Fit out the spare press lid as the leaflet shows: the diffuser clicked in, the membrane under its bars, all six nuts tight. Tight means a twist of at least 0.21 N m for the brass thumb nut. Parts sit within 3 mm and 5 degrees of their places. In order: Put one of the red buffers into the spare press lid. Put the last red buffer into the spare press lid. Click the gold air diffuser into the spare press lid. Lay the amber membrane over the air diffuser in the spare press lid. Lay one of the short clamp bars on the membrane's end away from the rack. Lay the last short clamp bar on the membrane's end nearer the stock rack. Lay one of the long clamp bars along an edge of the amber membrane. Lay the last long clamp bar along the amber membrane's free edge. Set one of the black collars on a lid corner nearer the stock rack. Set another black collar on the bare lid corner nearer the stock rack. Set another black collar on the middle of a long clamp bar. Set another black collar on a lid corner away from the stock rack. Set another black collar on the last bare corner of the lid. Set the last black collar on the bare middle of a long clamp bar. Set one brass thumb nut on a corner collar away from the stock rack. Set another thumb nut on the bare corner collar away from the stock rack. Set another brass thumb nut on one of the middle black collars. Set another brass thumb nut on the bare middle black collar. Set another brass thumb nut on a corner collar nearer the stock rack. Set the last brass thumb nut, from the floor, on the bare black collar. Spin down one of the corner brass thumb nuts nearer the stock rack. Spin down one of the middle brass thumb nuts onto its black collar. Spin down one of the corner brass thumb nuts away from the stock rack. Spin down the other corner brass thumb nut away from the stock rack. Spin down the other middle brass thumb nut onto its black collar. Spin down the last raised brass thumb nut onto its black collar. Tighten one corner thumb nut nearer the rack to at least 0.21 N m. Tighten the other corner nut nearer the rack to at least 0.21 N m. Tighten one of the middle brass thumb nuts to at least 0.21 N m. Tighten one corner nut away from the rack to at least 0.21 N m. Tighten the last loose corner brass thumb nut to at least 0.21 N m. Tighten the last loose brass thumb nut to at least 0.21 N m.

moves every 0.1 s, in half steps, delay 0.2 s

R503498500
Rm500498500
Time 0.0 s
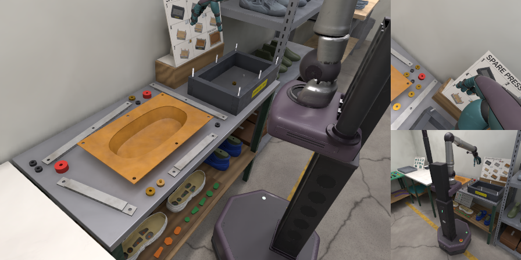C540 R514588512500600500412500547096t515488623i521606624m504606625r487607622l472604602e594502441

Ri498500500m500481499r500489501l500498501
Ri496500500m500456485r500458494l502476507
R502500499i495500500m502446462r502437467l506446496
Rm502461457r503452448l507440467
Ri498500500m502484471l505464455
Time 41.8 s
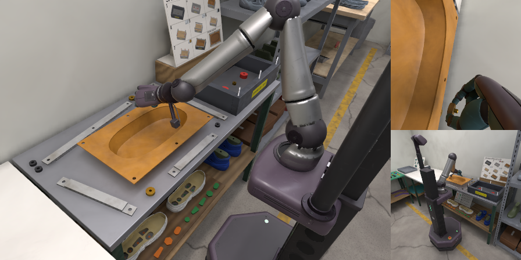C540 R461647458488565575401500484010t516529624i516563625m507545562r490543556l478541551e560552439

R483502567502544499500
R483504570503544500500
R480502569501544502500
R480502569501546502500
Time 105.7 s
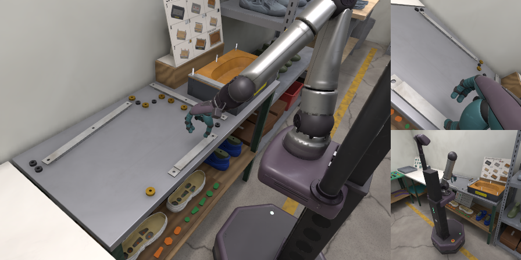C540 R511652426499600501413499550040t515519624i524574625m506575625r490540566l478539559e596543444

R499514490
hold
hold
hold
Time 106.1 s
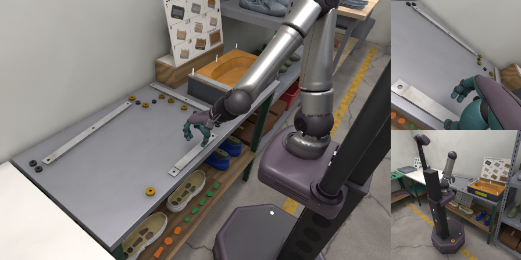C540 R509657421498600501419498559040t515519624i524574625m506575625r490540566l479539559e585544444

hold
hold
R503498503
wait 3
R503502500
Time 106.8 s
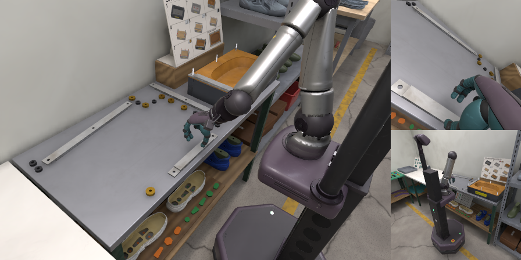C540 R509657421498600501419498558040t515519624i524574625m506575625r490540566l479539559e585544444

R503518503
R502538506
R501554507
R501560504t500505500i500496500m500496500
R501554502
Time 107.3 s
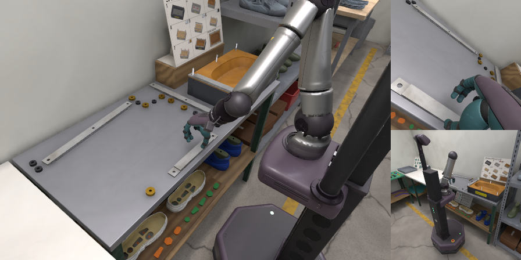C540 R510660421498600501419498558040t515519624i524574625m506575625r490540566l479539559e582545445

R503542500t500505500m500496500
R503524500t500504500i500496500m500496500
Rt500504500m500496500
Rt500499500i500497500m500496500
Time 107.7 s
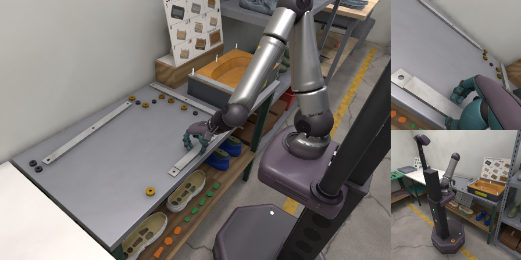C540 R509670422499600501419498558032t515524624i524570625m506571625r490540566l479539559e571551451

Rt500499500i499501500m501500500
Rt500507499i499498500m500498499r500500499
Rt501516497i499494499m500494498r500500497l500500498
Rt502521494i499491498m499491497l501500497
R501496502r500500497
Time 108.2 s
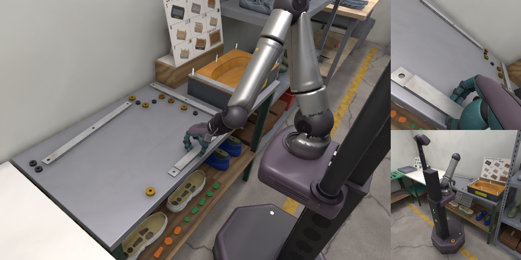C540 R509670422499600501419498558028t515525624i524568625m506568625r490540566l479539559e570552451

R504472507500502500500i499490498m500490497r500500497l501501498
R509444516500506500500l501500498e575460468
R521426537501512502500i499490497r500500497l500500498e612446447
R534424558501518502500l500500498e630442415
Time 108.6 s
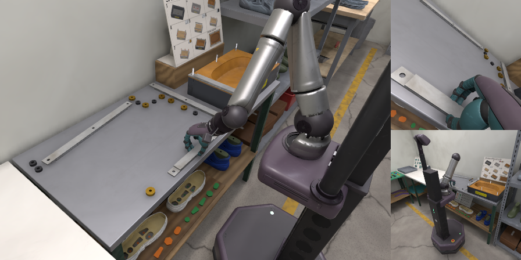C540 R510670422499600501419499559025t515528624i524568625m506567625r490540562l479540556e571551451

R537436568500520500500r500501497l500500498e624446374
R535448562500520500500e599456329
R533462554499518498500r500501498l500501498e565476295
R527464550500516500500
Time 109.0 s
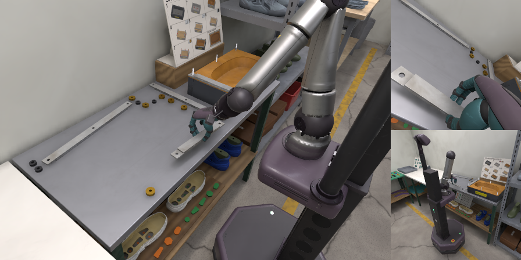C540 R514657431499600501425498566025t515527624i524567625m507567625r490540559l479540553e592541437

R527458559501518502500
R533444572501522502500r499501499l500501499
R542436583498524501500
R548430593498528501500
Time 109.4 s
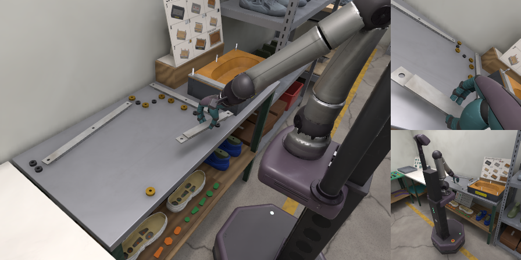C540 R519651440499600502433498574025t515527624i524567625m507567625r490541557l478541551e602538404

R553430599500530500500r500502500
R557432607500532500500
R558436611500532500500
R560442614502534499500
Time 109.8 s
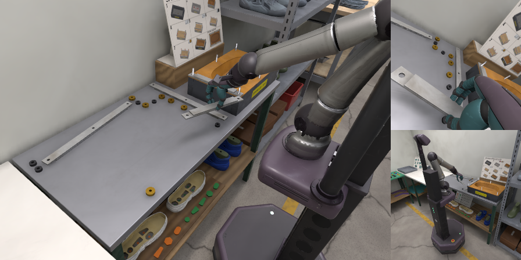C540 R527639456499600501446498584025t515527624i524567625m507567625r490542556l478542551e609540395

R560450617502534499500
R562458618502534499500
R561466621500534500500
R563476623500534500500
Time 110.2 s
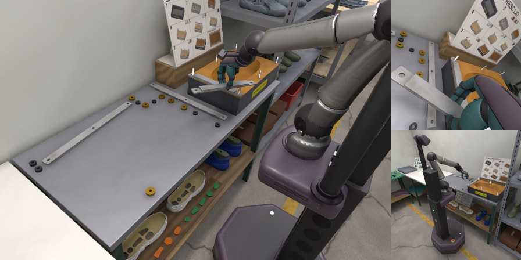C540 R537629476499600501464498593025t515527624i524567625m507567625r490543556l478542551e608540395

R561486624502534499500
R561492624502532499500
R561496624502532499500
R562498626500532500500
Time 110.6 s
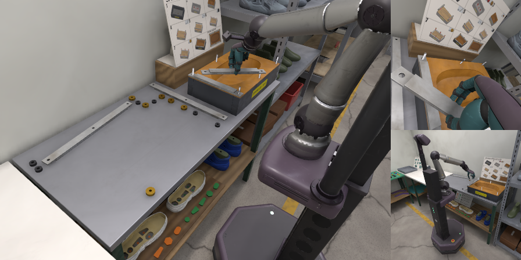C540 R548624497499600501484499599025t515527624i524567625m507567625r490543556l478542551e603538404

R561498624501532502500
R561498624503532500500
R560498623503532500500
R558498624502532499500
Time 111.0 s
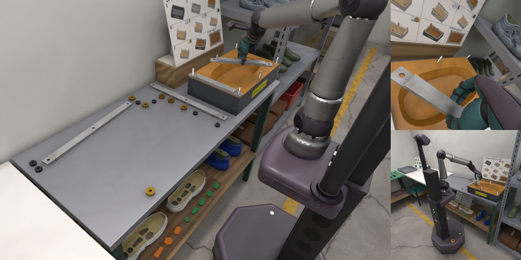C540 R558624519500600501503499600025t515527624i524567625m507567625r490543556l478542551e599538420

R558498624500532500500e490524603
R558498624500534500500e492530604
R558498624503534500500e493538603
R558498624503532500500
